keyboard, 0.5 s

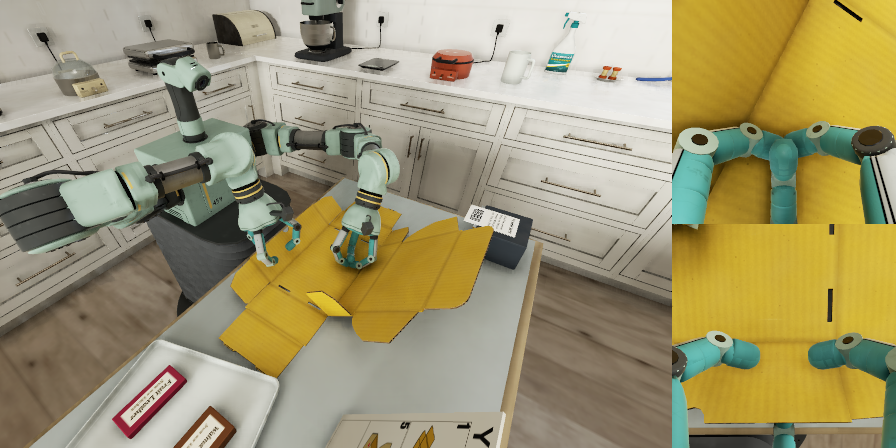R -133 498 482, 28 94 -18, -87 17 -47, 43, tips 0 -28 133, 24 14 132, -28 16 134. L 26 539 484, -28 83 -47, -81 -47 -34, 0, tips 0 8 131, 5 -4 130, 7 4 118. Base. Camera 555, 0 64 76, 100 1 0

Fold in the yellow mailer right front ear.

R> d44 r2 s28 i3 j5 x14 middle 4 -3 -1
